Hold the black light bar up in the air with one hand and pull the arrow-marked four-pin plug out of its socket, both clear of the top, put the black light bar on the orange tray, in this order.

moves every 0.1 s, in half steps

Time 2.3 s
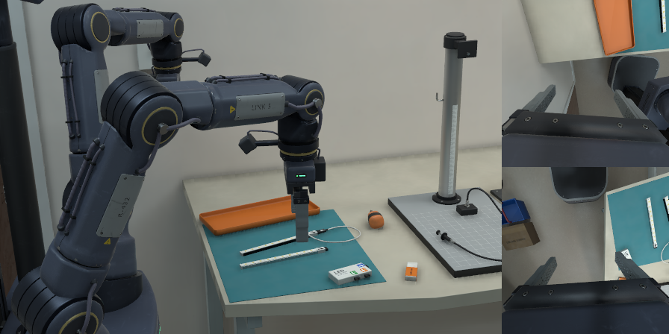C522 R513659582500600500497500600110e455588529 L443655717500600500503500400110e411582647

R497498497 L497498497500500500496
L504502490499498501500
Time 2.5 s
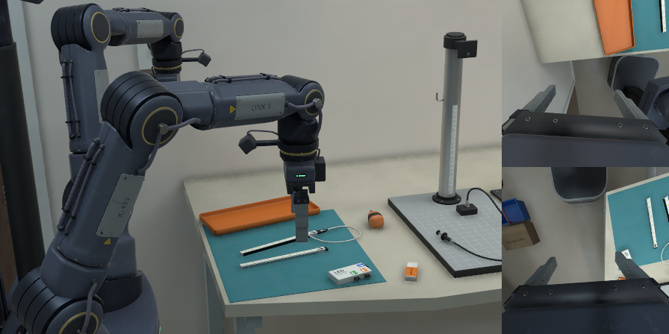C522 R512659582500600500497500600110e455588529 L443655717500600500503500400110e411582647

L511508475499496504487
L525516458499492510500
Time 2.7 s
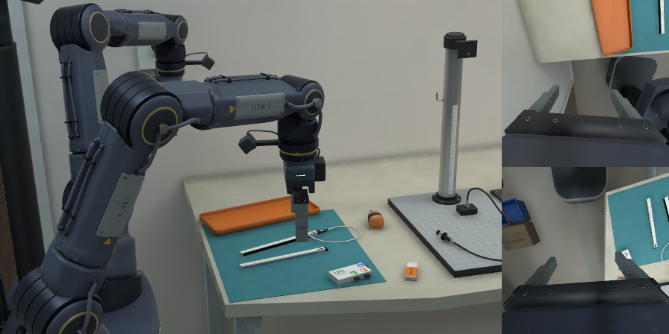C522 R512659582500600500497500600110e455588529 L445656714497600499505499400097e411582647

L535522440496488513490
L544530427495484514500
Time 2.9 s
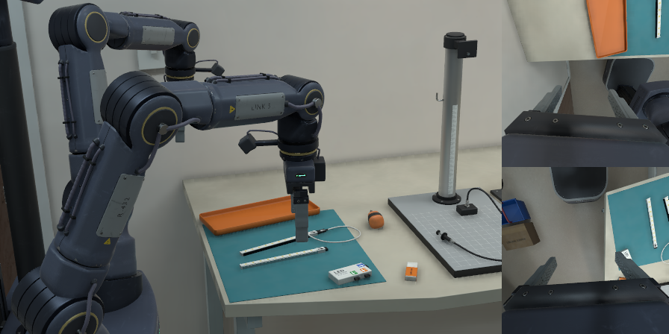C522 R512659582500600500497500600110e455588529 L450659707492600497510498401087e410582647

L548534420495484517490
L550532418494484519500
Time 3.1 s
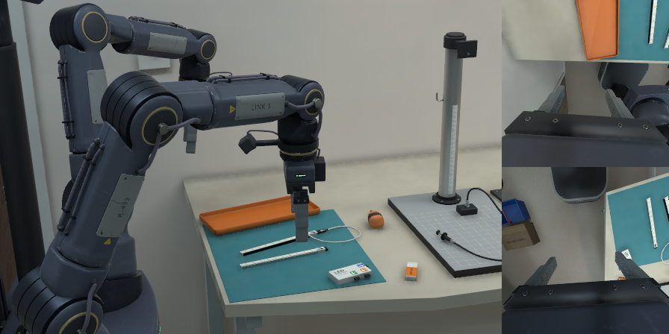C522 R512659582500600500497500600110e455588529 L456664698485599495517498401077e410582648

L550532418495482517490
L550534418495482517500
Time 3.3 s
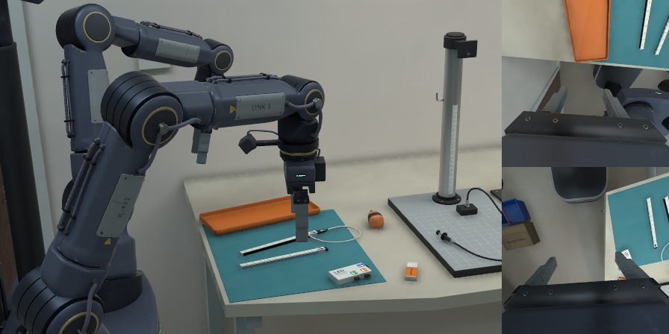C522 R512659582500600500497500600110e455588529 L462667689479597492524497403067e412583651

L548534417494484519490
L550532418494484519500
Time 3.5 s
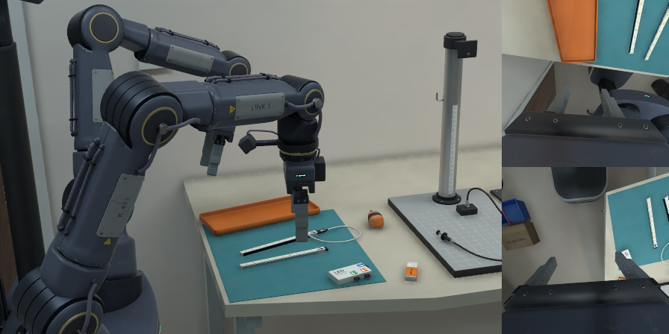C522 R512659582500600500497500600110e455588529 L467671680472595489530497404057e416585656

L551532419495482517489
L551532417495482517500
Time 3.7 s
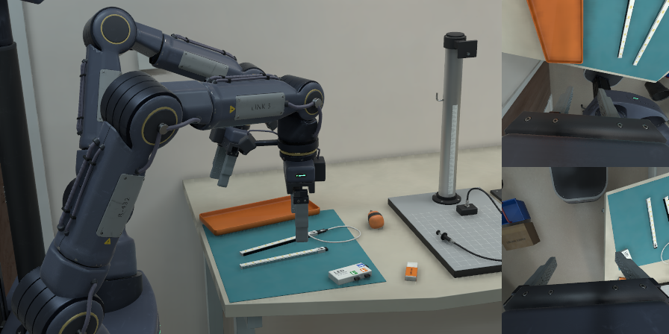C522 R512659582500600500497500600110e455588529 L473675671466593485536498407046e422587661

L550532418494482516490
L548536422495484514500
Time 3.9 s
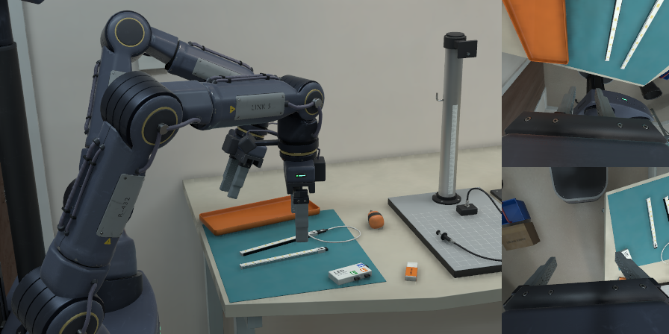C522 R512659582500600500497500600110e455588529 L479679662462590481542499409036e429590665

L544542427495486514500
L533548446496488510500e561538528
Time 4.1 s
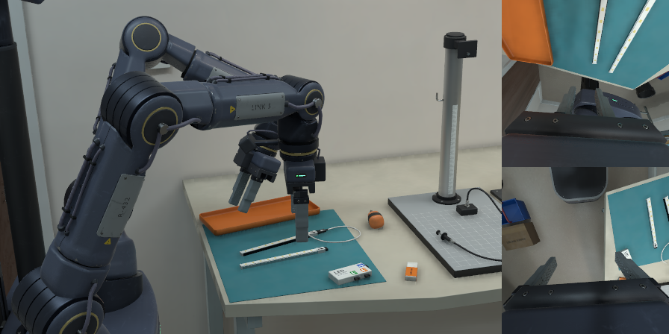C522 R512659582500600500497500600110e455588529 L483684655458588478547500411036e438594668

L520558466497492506500
L506556484
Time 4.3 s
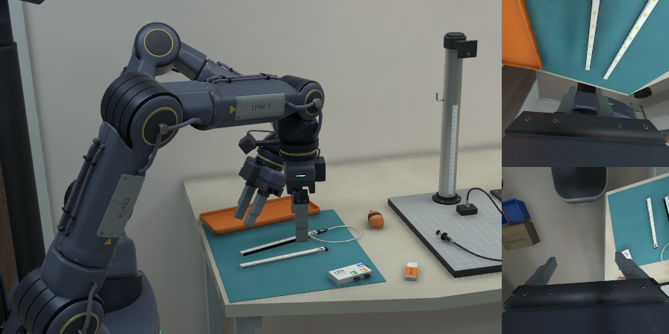C522 R512659582500600500497500600110e455588529 L485691652456587476549500413036e443598671

L501542493
L500524497500498500500
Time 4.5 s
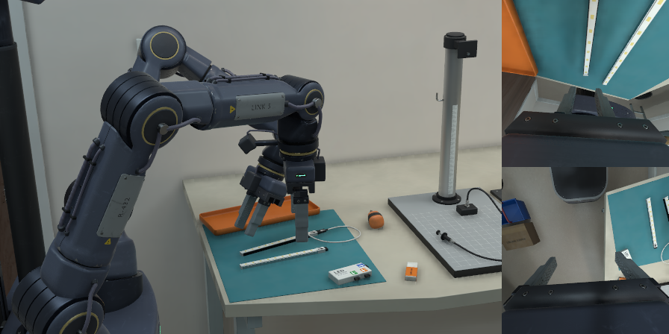C522 R512659582500600500497500600110e455588529 L485695652456587476549500413036e446600672

hold
hold
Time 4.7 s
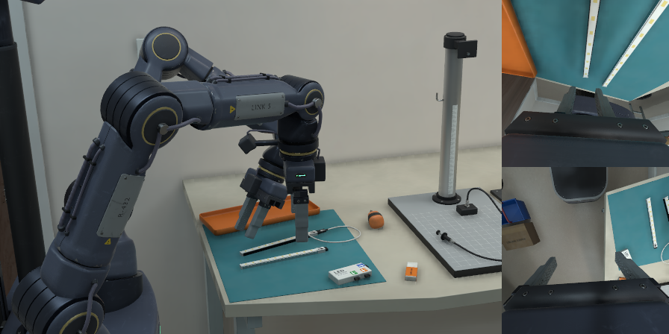C522 R512659582500600500497500600110e455588529 L485696652456586476549501413036e447601672

hold
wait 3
L497496497
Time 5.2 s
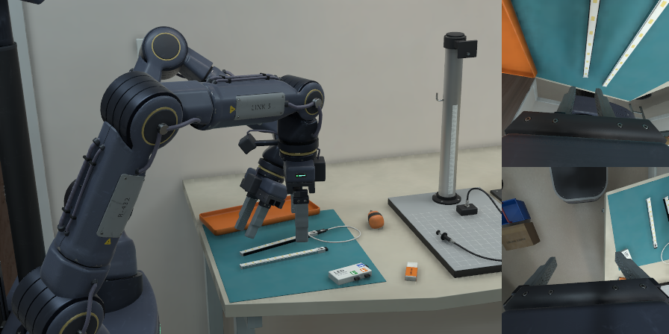C522 R512659582500600500497500600110e455588529 L485695652456587476549500413036e446601672

hold
L497498497
hold
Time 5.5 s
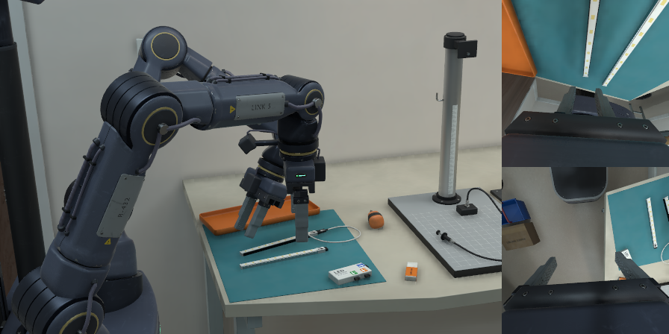C522 R512659582500600500497500600110e455588529 L485695652456587476549500413036e446600672

hold
L499516499
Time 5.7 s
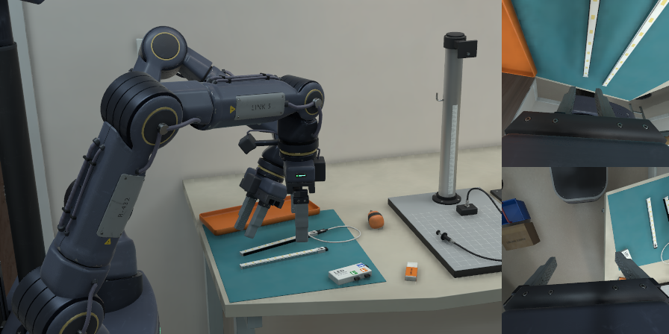C522 R512659582500600500497500600110e455588529 L485696652456587476549500413036e446600672

L497534500
L497542500
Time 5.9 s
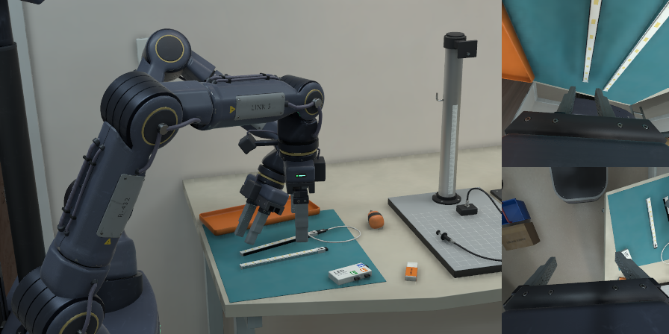C522 R512659582500600500497500600110e455588529 L485700652456587476549500413036e448602673

L499540499500502500464
L499530499
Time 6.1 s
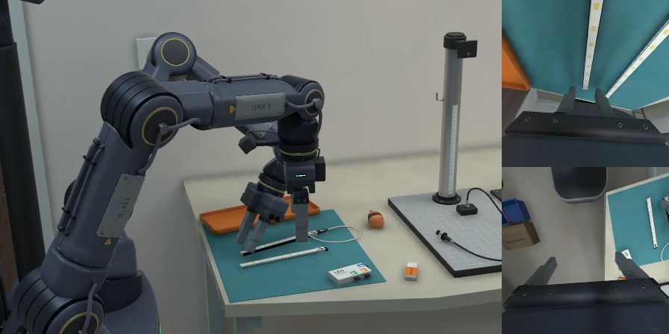C522 R512659582500600500497500600110e455588529 L485705652456586476549500413036e450604674

L499518499
L499508499
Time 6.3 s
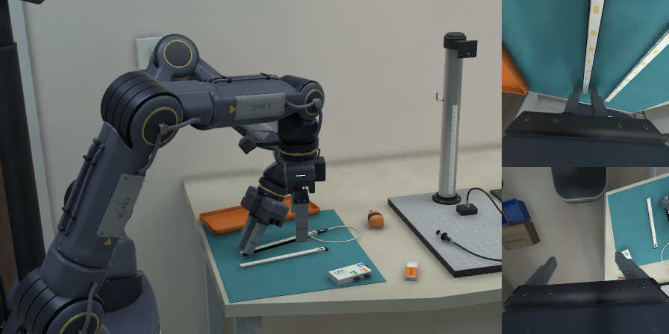C522 R512659582500600500497500600110e455588529 L485706652456586476549500413013e451605674

hold
hold
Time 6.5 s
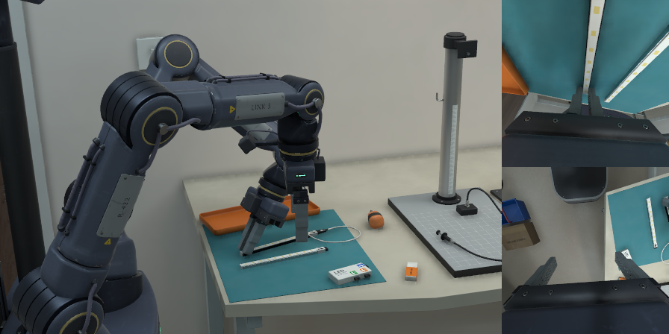C522 R512659582500600500497500600110e455588529 L485707652456586476549500413011e452605675

R499496504501504501497 L499478499
R498494511502508504500 L499456499
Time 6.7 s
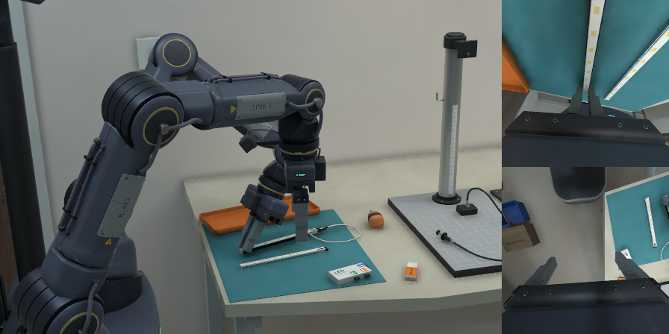C522 R513658582499600500500500600110e455588530 L485704652456586476549500413011e451605674

R497492519503512508500 L496436499501506499500
R497490524503514511500 L489428501500516500500
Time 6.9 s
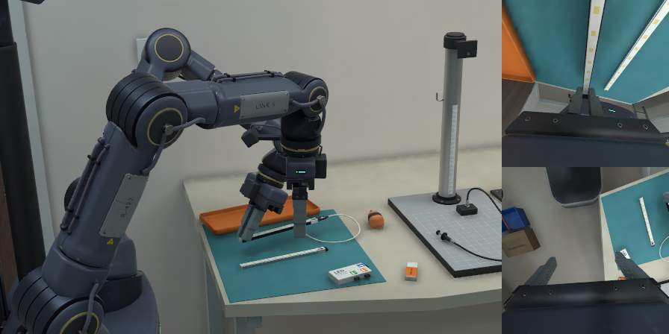C522 R512658585495600502504499600107e457589531 L485696652456587478546500411011e448601672

R500486530506518514500 L483430501500526500500
R499484534506522514475 L480444501500532500500
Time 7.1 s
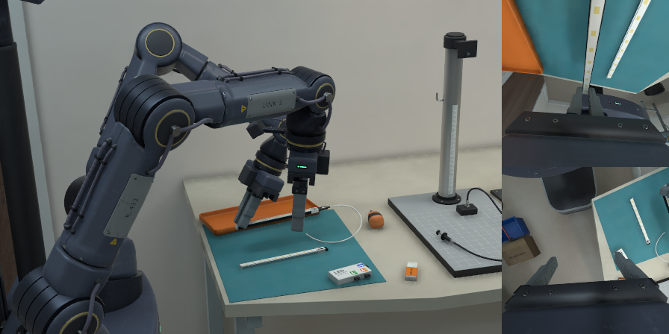C522 R513656589490599504512497599100e459590534 L483689653454587483536500407011e444598670

R499484537505524515500 L477452501500536500500
R498484538507522517480 L478460504499538501500
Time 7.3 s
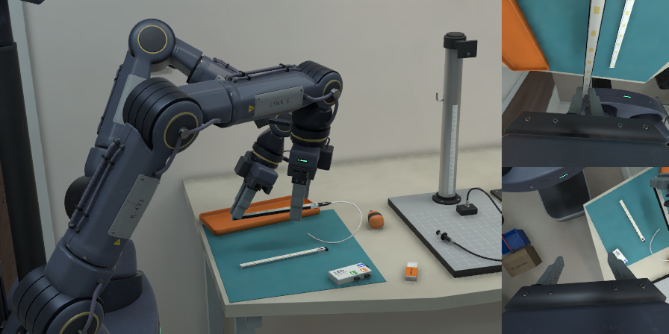C522 R513654593485599507521496598075e461592537 L480685653452587489522500402011e441596668

R499484537507522517500 L480464504500538503500
R499482537507522517492 L479464502501538501500
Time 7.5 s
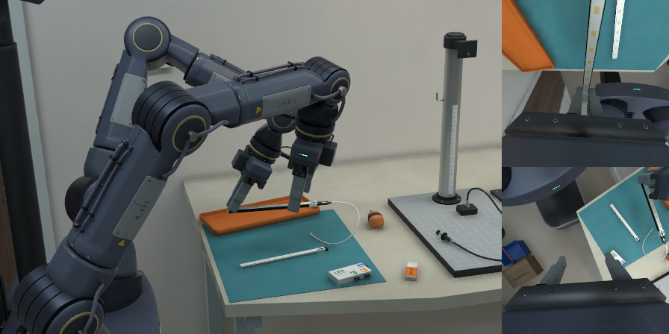C522 R513653597479597511530496595066e464594540 L479681654450586496508500400011e440594667

R498482538507522517500 L479466502500536500500
R498484538506522514490 L479466502500536500500
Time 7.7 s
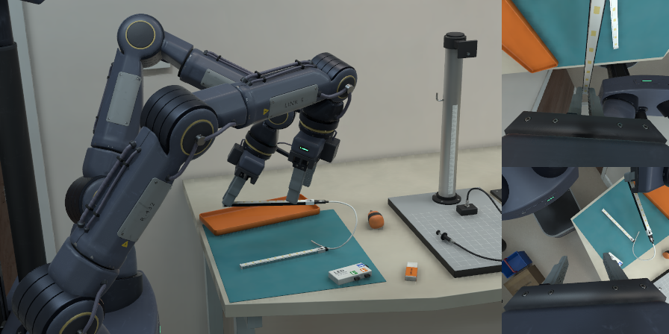C522 R513651602474595515538496592058e467597542 L476677654450586503494500400011e437592665

R498484538506524514500 L480466504500536500500
R498482538507524517488 L482468502500536500500
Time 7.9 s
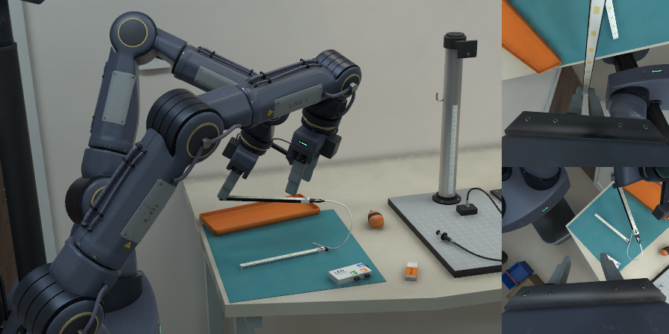C522 R513649606471594520547496588048e468599545 L474674655451587510480500402011e434591664

R498484538507522517500 L482466502500538500500
R499490537505522515493 L482468502500536500500
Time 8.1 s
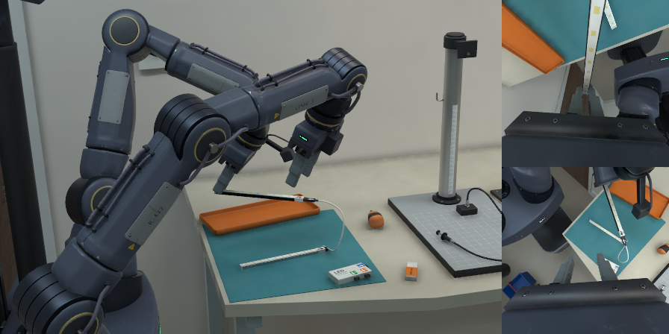C522 R513648611467591524554497584036e471602547 L473670655453587517466500406011e431589662

R496494540508522515500 L482466502501536499500
R495500538506520514500 L480466501500536500500
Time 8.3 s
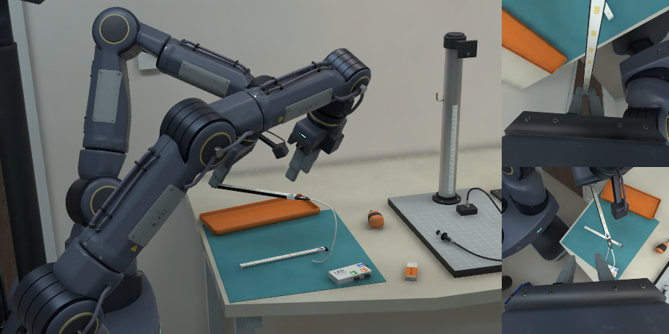C522 R513647615464588529561499579036e472604549 L471667656456587523453500412011e427587660

R490518532505514510500 L482468502501534501500
R487534523503508506500 L485474502501530501500
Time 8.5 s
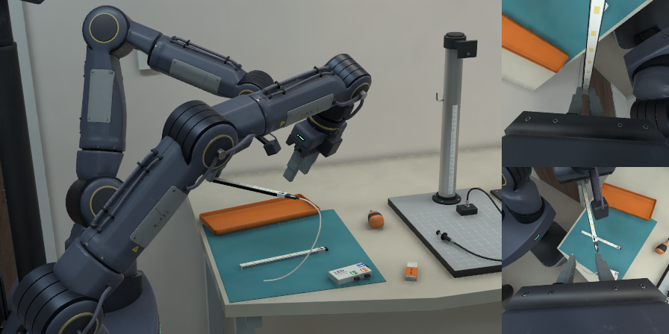C522 R512650619462587532564500577036e473605550 L469664656459586529443500418011e423586658

R489532512 L489480501500522500500
R492522503 L493486499500514500500
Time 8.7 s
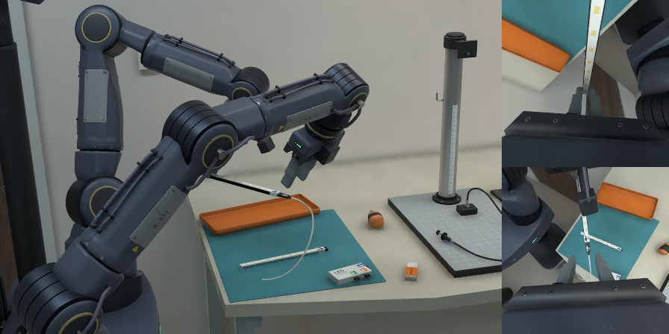C522 R511654620462587532565500576036e473605550 L468662656461586532437500423011e420585657

R494510500 L496492499500508500500
hold
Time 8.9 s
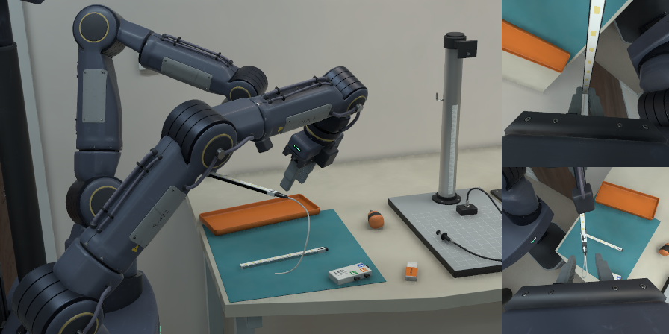C522 R511655620462587532565500576036e473605550 L468661656462586533435500424011e419585656

hold
hold
